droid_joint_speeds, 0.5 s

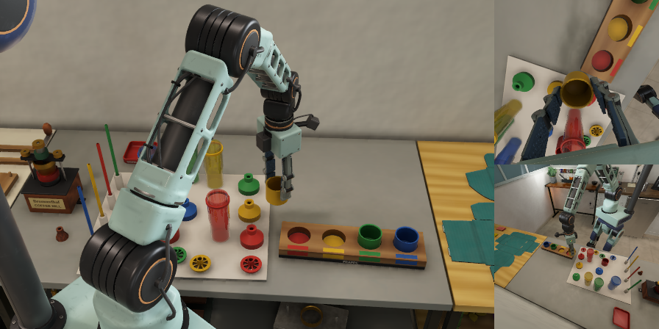R joints -6 42 10 95 -9 43 38, 544 125 153, 0 1 -100, -31 -95 -1, 54. Torso joints 424. Base. Camera -258 -501 1058, 57 52 -64, 65 -76 -3

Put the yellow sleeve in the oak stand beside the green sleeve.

[0.42, 0.15, 0.01, -0.14, -0.05, 0.00, -0.60, 0.63, 0.000, 0.000, 0.000, 0.000]
